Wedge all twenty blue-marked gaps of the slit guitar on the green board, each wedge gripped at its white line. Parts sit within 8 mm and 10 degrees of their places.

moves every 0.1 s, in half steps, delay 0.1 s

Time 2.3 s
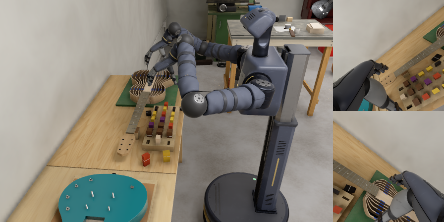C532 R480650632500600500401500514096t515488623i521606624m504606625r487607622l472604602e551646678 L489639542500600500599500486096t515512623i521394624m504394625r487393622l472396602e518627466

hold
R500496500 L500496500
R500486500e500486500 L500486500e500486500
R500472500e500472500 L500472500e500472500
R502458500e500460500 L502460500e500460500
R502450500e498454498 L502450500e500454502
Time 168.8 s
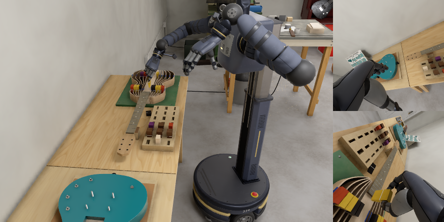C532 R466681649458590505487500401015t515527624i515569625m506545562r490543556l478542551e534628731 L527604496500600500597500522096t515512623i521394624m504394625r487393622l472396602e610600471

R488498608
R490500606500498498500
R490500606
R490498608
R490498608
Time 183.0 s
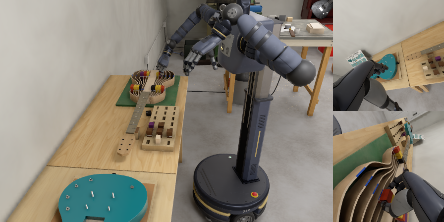C532 R482701710457590505490500401015t515527624i516567625m507545563r490543556l478542551e557602744 L527604496500600500597500522096t515512623i521394624m504394625r487393622l472396602e611600471

R500492500
hold
hold
hold
R500498500t501516496i501484495
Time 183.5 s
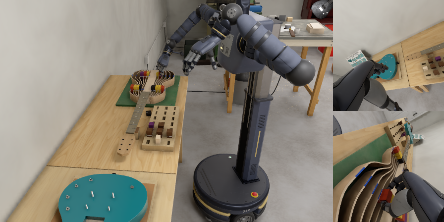C532 R481701710458590505490500401015t516527624i516568625m507545563r490543556l478542551e557602744 L527604496500600500597500522096t515512623i521394624m504394625r487393622l472396602e610600471

R500494500t500505499i500494499
R500466500t500499500i500501500
R500434496t500498500i501502500
R499422472t500497500i501503500
R497434440t500492500i500508500m500499504r500499502l500499501
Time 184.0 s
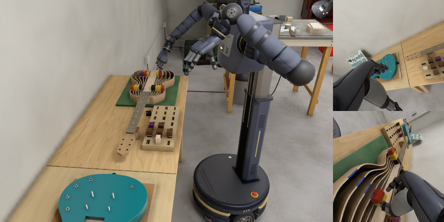C532 R481692710457590505490501401017t516525624i516569625m507545563r490543556l478542551e560598744 L526604496500600500597500522096t515512623i521394624m504394625r487393622l472396602e610600471

R494462412t499493500m500498507r500498506l501497503
R492488396i499504500m500498507r500499505l501498506
R492502390m499500506r500499503l501499504
R492506390m499500505r500500502l500500502
R494506390r500500502l500500502
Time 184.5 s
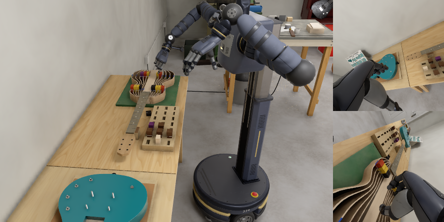C532 R480685685458590505490501400027t515518624i515576626m506543571r490541561l478540556e557598743 L527604496500600500597500522096t515512623i521394624m504394625r487393622l472396602e610600471

R494504392m500500502r500500502
R494504392r500500502
R492504390500502500500t500502501i500497500r500499503l501499503
R492504388t500502500l501499502e444592464
R491502386t500509499i500491498m500500499r500499500l501500500e443596454
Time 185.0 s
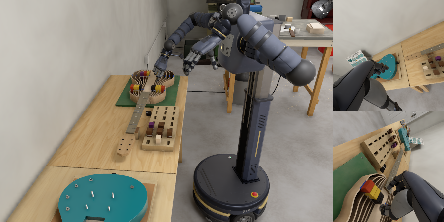C532 R479687658458591505490501401026t515518624i515576626m506543574r490541564l478539558e544614739 L527604496500600500597500522096t515512623i521394624m504394625r487393622l472396602e610600471

R493504388498502500500t500501500i500499500m500500501r500500501l500500501
R492502388t500508499i500492499m500500499r500500499l500500499
R492504388t500499501i500502501m500500501r500500501l500500501
R493506388t500499500
R493504386
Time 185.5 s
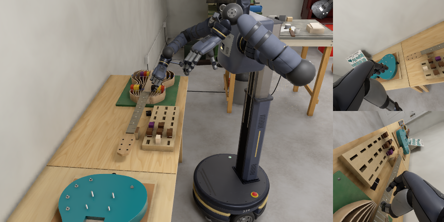C532 R476688628458591505489500401016t515525624i516568625m506543573r490540565l478539559e528639723 L527604496500600500597500522096t515512623i521394624m504394625r487393622l472396602e610600471

R493504386
R493504388
R493504388
R493504388
R493506388
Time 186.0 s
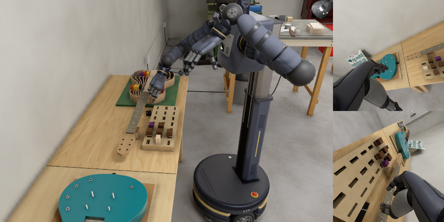C532 R474689598458591505489500401020t515522624i516572626m506543574r490540566l478539560e515654696 L527604496500600500597500522096t515512623i521394624m504394625r487393622l472396602e610600471

R493504388
R493504388500502500500
R493508388
R494516392
R495532416e501500421
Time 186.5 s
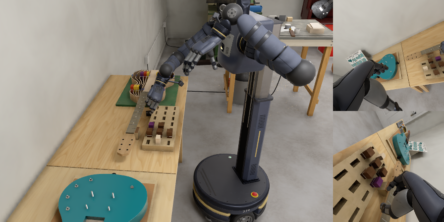C532 R473691564459591506488501401020t515522624i516572626m506543574r490540566l478539560e510658666 L527604496500600500597500522096t515512623i521394624m504394625r487393622l472396602e610600471

R498546446e509504453
R497536476
R500516496
hold
hold
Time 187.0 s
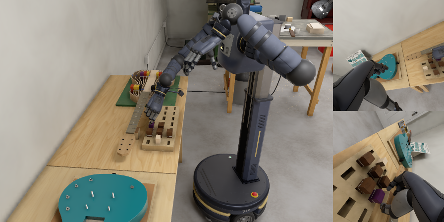C532 R472699554458591506488500401021t515522624i516572626m506543574r490540566l478539560e511658653 L527604496500600500597500522096t515512623i521394624m504394625r487393622l472396602e611600471

R500516500
R498532498500502502500
R500538498
R500530500
R500518502
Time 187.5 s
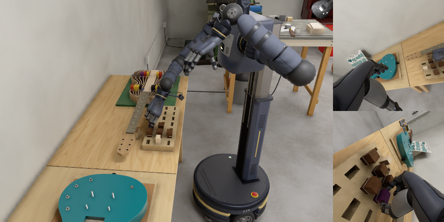C532 R472705554458590506487500401021t515522624i516572626m506543574r490540566l478539560e513660653 L527604496500600500597500522096t515512623i521394624m504394625r487393622l472396602e611600471

hold
hold
Rt500504500i500495500
Rt500510500
Rt500510500i500494499
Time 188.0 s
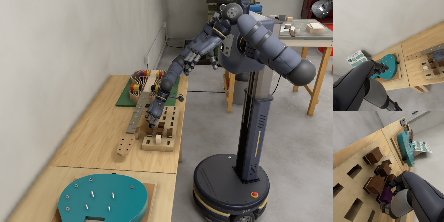C532 R472706554458590506487500401018t515523624i516570626m506543574r490540566l478539560e513661653 L527604496500600500597500522096t515512623i521394624m504394625r487393622l472396602e611600471

Rt500499500i500497499
Rt501503499i501490498m500500499r500500499l500500499
Rt501510497i501485496m500500497r500500497l501500497
Rt502516496i502484496
Rm500500497r500500497
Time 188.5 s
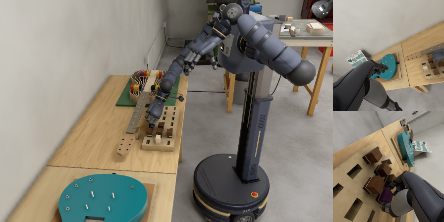C532 R472706554458590506487500401015t515524625i515567625m506543572r490540564l479539558e513661653 L527604496500600500597500522096t515512623i521394624m504394625r487393622l472396602e611600471

R500494500t501517496i502485496m500500497r500500497l501501497
R500468500m500500497
R500438500m500500497r500500497
R501414506m500500497r500501497l500500498
R502404516
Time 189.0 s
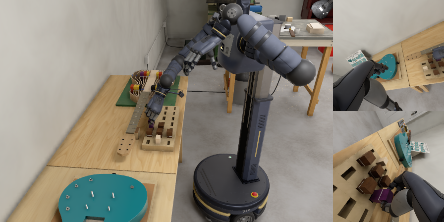C532 R472698554458590506487500401015t515525624i515567625m506543568r490540560l479540554e512659653 L527604496500600500597500522096t515512623i521394624m504394625r487393622l472396602e611600471

R505420546m500500497r500501497l500500498
R509446578
R509474600
R510490608500500498500m500501498r500501499l500501499
R510500610
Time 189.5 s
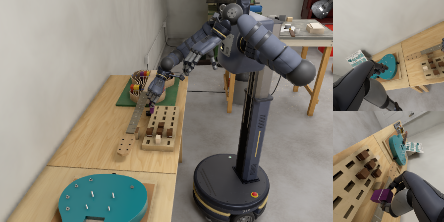C532 R474682571457590505487500401015t515525624i515567625m506543565r490541557l479540552e508655667 L527604496500600500597500522096t515512623i521394624m504394625r487393622l472396602e611600471

R512500607e518488609
R512502607m500501499r499501499l500501499
R510500608
R512500609
R512500607
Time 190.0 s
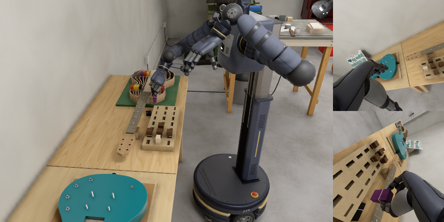C532 R476682600458590505487500401015t515525624i515567625m506545563r490542556l478542551e514652695 L527604496500600500597500522096t515512623i521394624m504394625r487393622l472396602e611600471

R512500607
R510500608
R510500606
R512500605
R512498605
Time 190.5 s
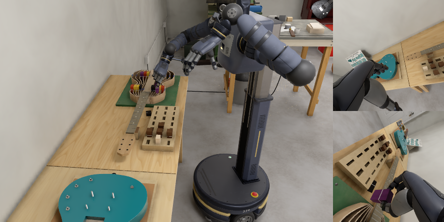C532 R479682629458590505487500401015t515525624i515567625m506545563r490542556l478542551e528640722 L527604496500600500597500522096t515512623i521394624m504394625r487393622l472396602e611600471

R510498608
R510498608
R512500607
R512500605500498498500
R510500606
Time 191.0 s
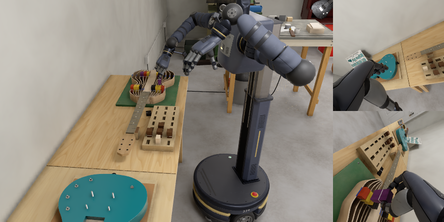C532 R482681658458591505487500401015t515525624i515567625m506545563r489542556l478542551e545614740 L527604496500600500597500522096t515512623i521394624m504394625r487393622l472396602e611600471

R509500602
R509500600e549432509
R509498602e553456506
R510496604e557476506
R512500605
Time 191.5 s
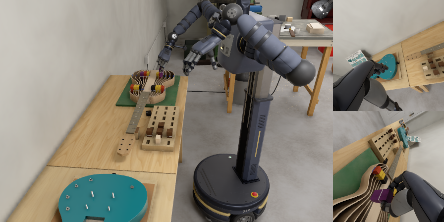C532 R485681685458591505487500401015t515525624i515567625m506545563r489542556l478542551e559594743 L527604496500600500597500522096t515512623i521394624m504394625r487393622l472396602e610600471

R514502603
R512512587t500516496r500501500
R507522566
R502518538
R500508514
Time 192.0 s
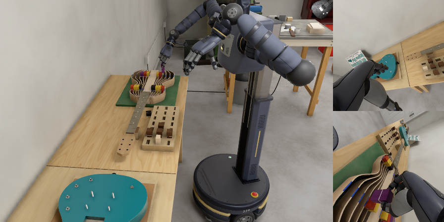C532 R487684708458591505488499401015t514526624i515567625m506545563r490543556l478542551e569593744 L527604496500600500597500522096t515512623i521394624m504394625r487393622l472396602e610600471

hold
R502500498
hold
hold
R500522500502500502500t502519495i503482495
